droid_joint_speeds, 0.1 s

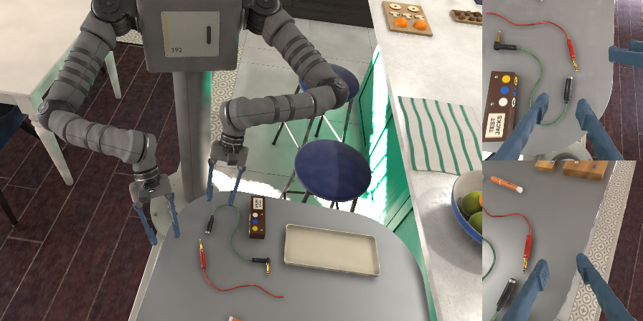R joints 59 31 -60 96 -163 91 17, 673 -110 72, 54 18 -82, 21 -97 -7, 45. L joints 72 33 -77 110 -154 94 30, 581 50 95, 45 -21 -87, -32 -95 6, 45. Camera 1157 -32 946, -63 14 -76, 14 99 7

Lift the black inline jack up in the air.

[0.47, -0.46, -0.59, -0.85, 0.28, -0.02, 0.36, 0.64, 0.14, -0.37, -0.33, -0.54, 0.18, -0.14, 0.05, 0.64]
